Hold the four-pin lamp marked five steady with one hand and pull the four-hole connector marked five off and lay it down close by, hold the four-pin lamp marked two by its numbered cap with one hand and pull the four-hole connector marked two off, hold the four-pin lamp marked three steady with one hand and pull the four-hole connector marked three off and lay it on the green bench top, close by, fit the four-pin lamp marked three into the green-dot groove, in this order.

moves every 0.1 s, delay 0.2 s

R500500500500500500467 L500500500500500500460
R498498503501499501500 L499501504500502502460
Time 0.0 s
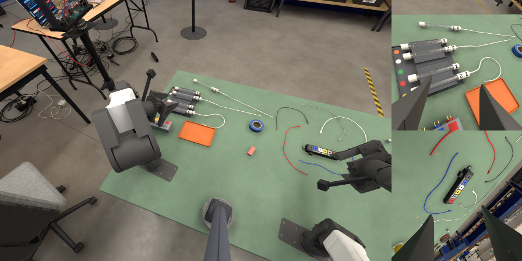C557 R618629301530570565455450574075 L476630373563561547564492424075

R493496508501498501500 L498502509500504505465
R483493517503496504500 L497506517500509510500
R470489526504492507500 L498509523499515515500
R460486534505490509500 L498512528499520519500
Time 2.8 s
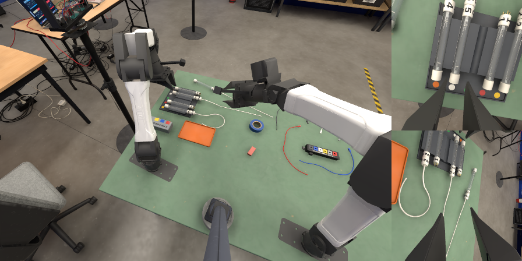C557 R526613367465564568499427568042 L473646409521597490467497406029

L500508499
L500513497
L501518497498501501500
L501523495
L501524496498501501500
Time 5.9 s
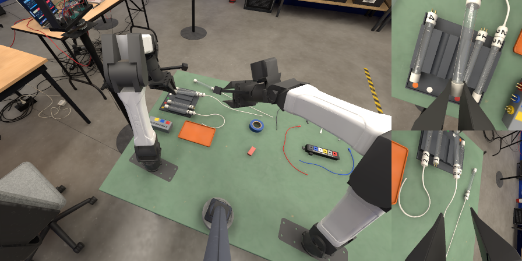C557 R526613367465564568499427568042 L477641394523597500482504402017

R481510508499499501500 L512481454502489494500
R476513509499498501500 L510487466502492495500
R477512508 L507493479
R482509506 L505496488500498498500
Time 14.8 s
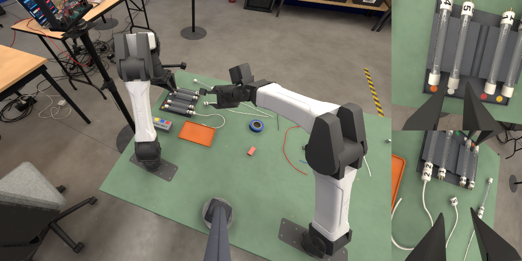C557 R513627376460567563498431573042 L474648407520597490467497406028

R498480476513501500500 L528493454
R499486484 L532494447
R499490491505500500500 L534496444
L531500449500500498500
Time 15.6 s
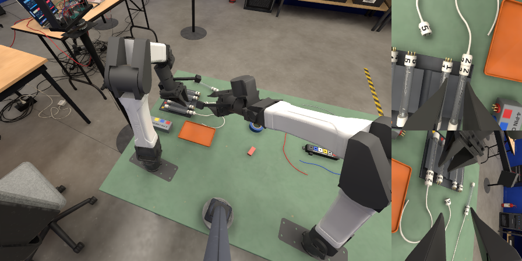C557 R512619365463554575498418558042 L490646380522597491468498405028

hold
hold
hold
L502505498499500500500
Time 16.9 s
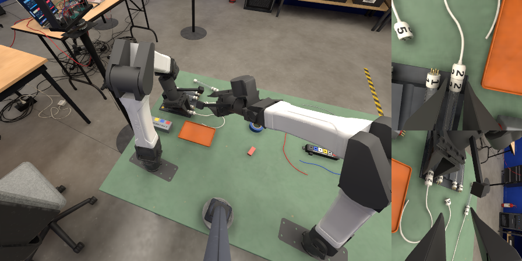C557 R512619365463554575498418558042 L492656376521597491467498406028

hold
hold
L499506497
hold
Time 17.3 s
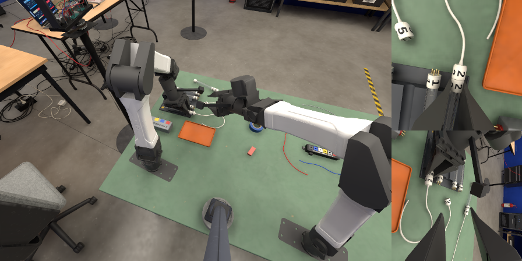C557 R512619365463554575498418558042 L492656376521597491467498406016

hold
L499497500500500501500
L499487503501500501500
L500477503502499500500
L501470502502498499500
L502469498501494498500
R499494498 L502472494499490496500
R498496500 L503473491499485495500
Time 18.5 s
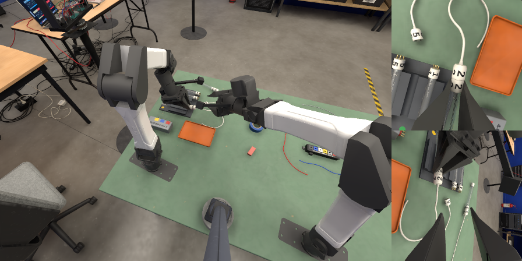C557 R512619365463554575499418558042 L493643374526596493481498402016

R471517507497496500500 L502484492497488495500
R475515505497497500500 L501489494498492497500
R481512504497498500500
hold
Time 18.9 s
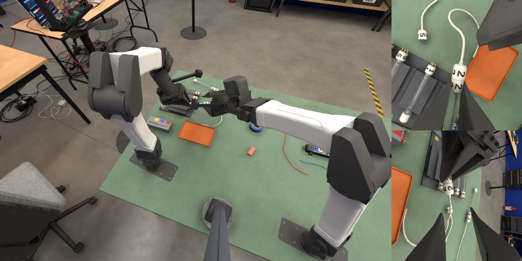C557 R505622367460555573497419559042 L494636371532595496500496400016

hold
R496504500499499500500 L501498498499499498500
hold
hold
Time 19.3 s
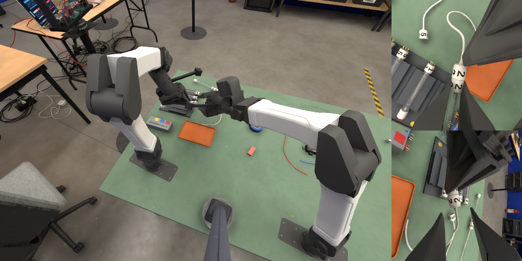C557 R502624368459556572496420560042 L494635371533594497503496400016

hold
hold
R494504502500499501500
R492504504
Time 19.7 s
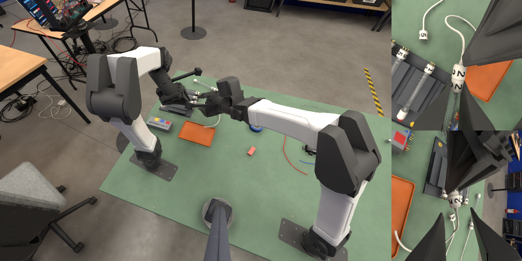C557 R502624368459556572496420560042 L494635371533594497503496400016

R489506507501499501500
R487508509
R486508510
R487508509501499500460
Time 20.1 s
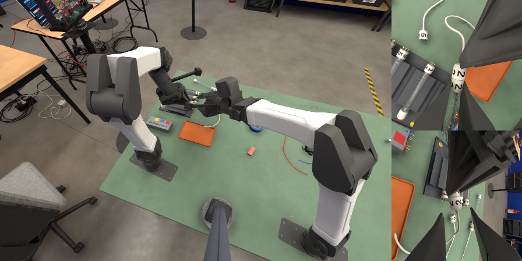C557 R500625369459556572496420560042 L494635371533594497503496400016

R490505507501499500460
R493503505501499500469
hold
hold
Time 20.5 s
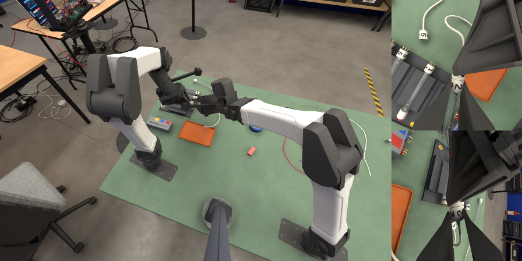C557 R497628371458555572495420559018 L494635371533594497503496400016

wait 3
R506506508500503499500 L496502496498499502500
R516509513500507497500 L490505495498498505500
R523511516500509495500 L484508493497498508500
R533513521500513493500 L479511492496497511500
R544515526500516491500 L473513491496497514500
R554517531500520489500 L467516490495496517500
R564519536500523487500 L461518488494496520500
R575521540500526485500 L455521487493496523500
R586522543500530483500 L449522485493495526500
R594523546499533482500 L445523484492495529500
R595523546499533481500 L445524483
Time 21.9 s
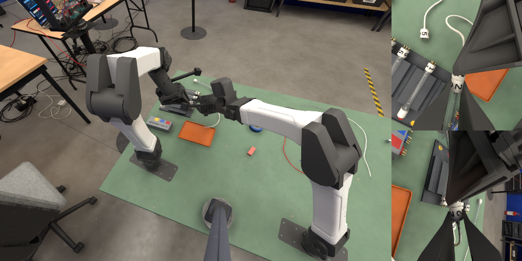C557 R499628373460556573496420559018 L492635371531595497504495400016

R595522545 L446523483492496528500
hold
R527508510 L486506489496501509500
hold
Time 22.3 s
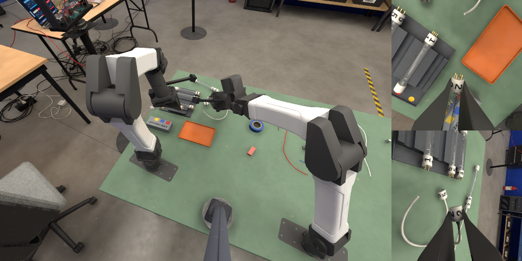C557 R521632384486560579501420560018 L481640369512599493510492401016

hold
hold
R500508499496499500500 L504502502500504498500
R499512498492496502500 L511503508501508495500
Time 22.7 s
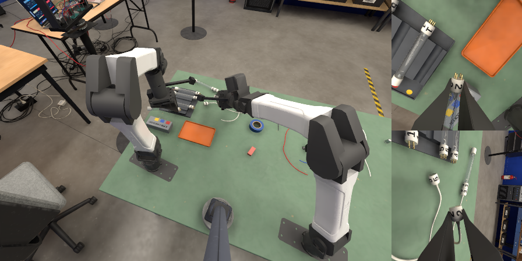C557 R523633385491560580500420560018 L479641368508599492510491401016

R492516493486491506500 L518508513502515492500
R489520489480488509500 L524511517503520491500
R487524484476486511500 L528513520504524490500
R486526482474485513500 L528514521505525490500
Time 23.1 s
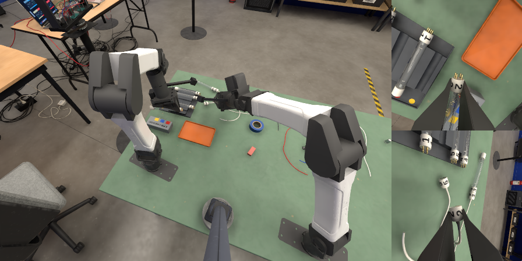C557 R522636383483567573499426568018 L482643370512599491499491400016

R487526480473486514500 L524512518504522491500
R488525481474488514500 L519509514504517493500
R491523485479491512500 L513506510502511495500
R494521490486494509500
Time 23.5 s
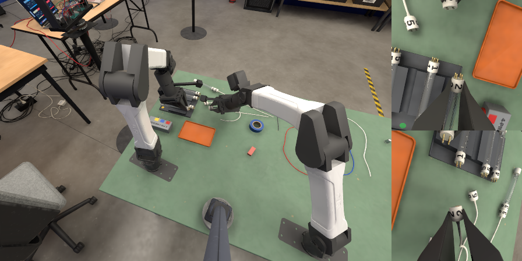C557 R517644376462580546495448585018 L490648375520598491473497404016

R497523494492497505500
R499524497
R500522499
R501520499
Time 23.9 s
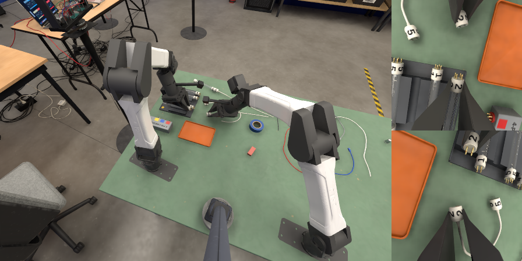C557 R514650373451582531493461592018 L492649377521597491467498406016

hold
R501514497497499500514
R501512497
R501511497
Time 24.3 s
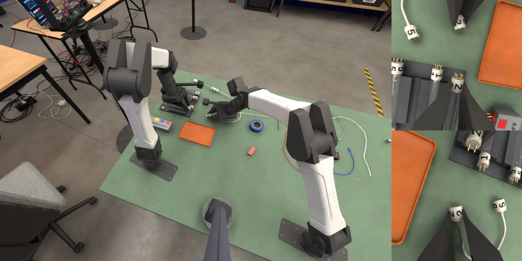C557 R514653373451581532493460592018 L492649377521597491467498406016

R501509495496500499500
R501504496497500499500
R501503497
hold
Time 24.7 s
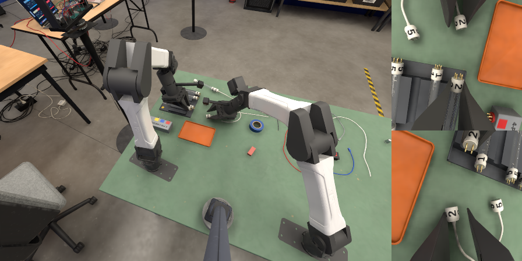C557 R514652374450580532493459591032 L492649377521597491467498406016

hold
hold
hold
hold
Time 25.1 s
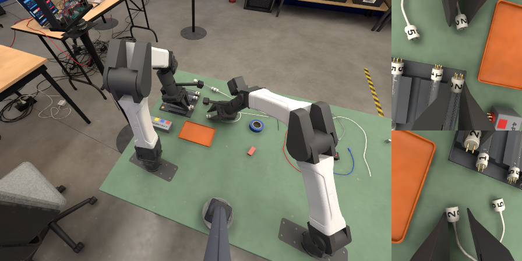C557 R514652373450581531493461592032 L492649377521597491467498406016

hold
hold
hold
hold
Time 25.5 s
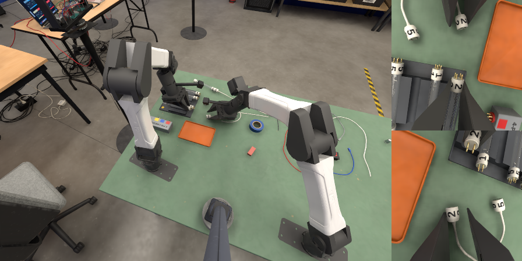C557 R514652373450581531493461592032 L492649377521597491467498406016

R504494496499500500500 L503504500500501499500
R508484494 L502508498499501499500
R510468492501499500500 L502513497
R511454494502499501500 L501517496498500500500
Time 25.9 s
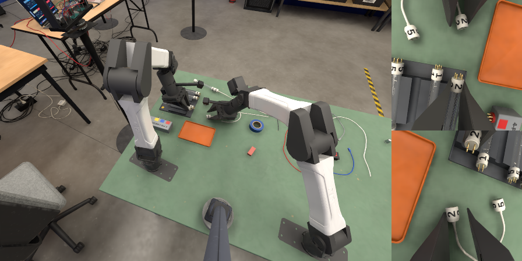C557 R514652373450581531493461592032 L492649377521597491467498406016

R509451497 L501518496
R506458499 L502517497
R502469501 L502515498
R501477501 L501512498499500500512
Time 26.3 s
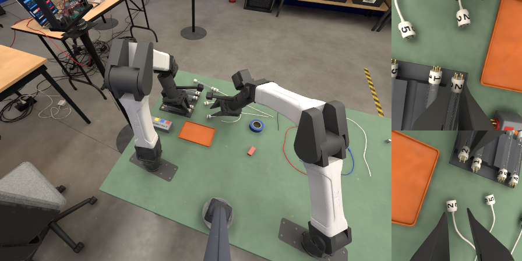C557 R517641371450581531493461592032 L492654376521597490467498406016

hold
hold
hold
hold
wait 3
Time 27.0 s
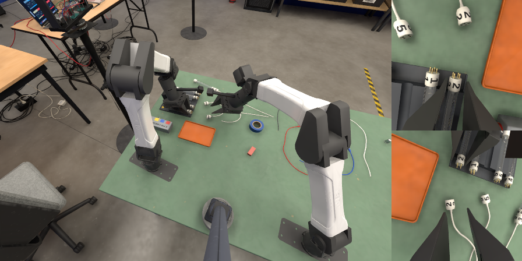C557 R518638371451582530493462592032 L492656376522597490467497406028

R501488503504501500510 L501499501501500500500
R502489504506502499500 L501491502
R505485508511504498500 L501483502
R508479510515506497500 L501475503
R510473513520508496500 L501471506503500500500
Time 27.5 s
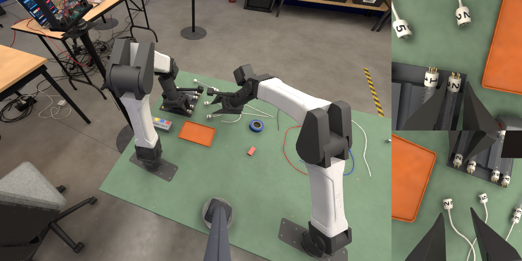C557 R518637372452581533493459591042 L492655376521597489467496406028

R510468515523509496500 L502473507504501502507
R510465516525510496500 L502481512504503504500
R510463516526511497500 L502490518504506507500
R509465514523511498500 L503495528506508510500
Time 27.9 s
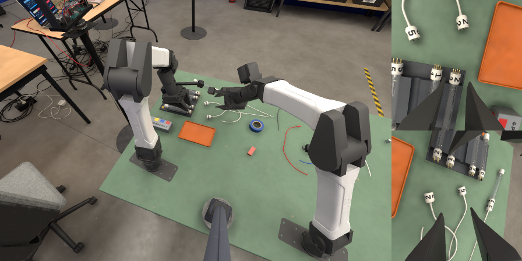C557 R521630376460574554498440580042 L492648377520597490467497406035

R508468512520510499500 L504498536507509513500
R505475508515507500500 L505499541509510514500
R504481504510505501500 L506499545511510515500
R502487501506503501500 L506499547511509516500
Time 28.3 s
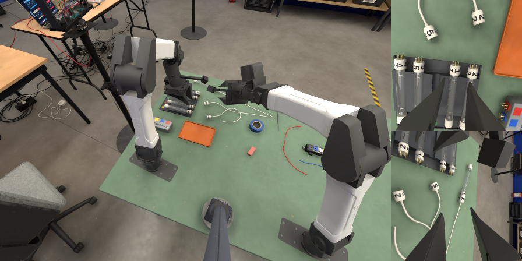C557 R525621382470559575504422563042 L493645387509600497459500409035

L506500549511508516500
L507501554511508516500
L507504559511507515500
L509506564510506514500
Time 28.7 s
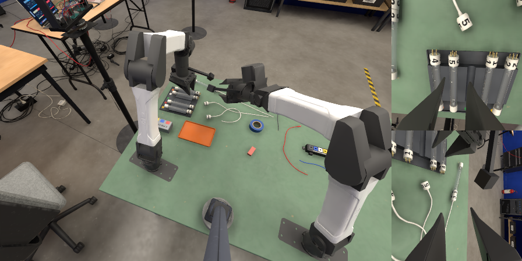C557 R526619383473555579506419559042 L495645403491599510450505413035

L510508563508504512500
L507509556506503509500
L502509545503501506500
L500509531
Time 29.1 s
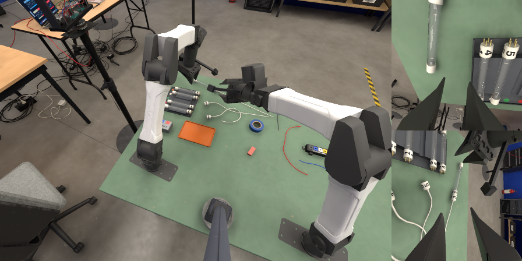C557 R526619383472555579506419559042 L498646424478595523445508417035

L500508519
hold
hold
L495504502
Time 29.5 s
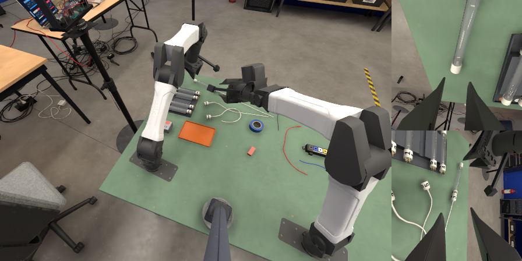C557 R526619383472555579506419559042 L499647435476593526444508418035

hold
L495504502
L495505501
L496509501
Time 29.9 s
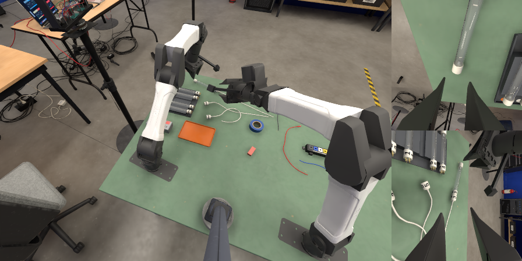C557 R526619383472555579506419559042 L499648435476594526444508418035

L497514501499499501500
L498519502
L498520502
L499516503500499501500
L498513502501499501500
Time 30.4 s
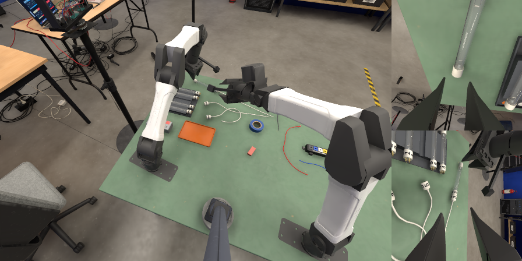C557 R526619383472555579506419559042 L500650436476594526444508418035

L497514501
L497514500501499500464
L498507502
hold
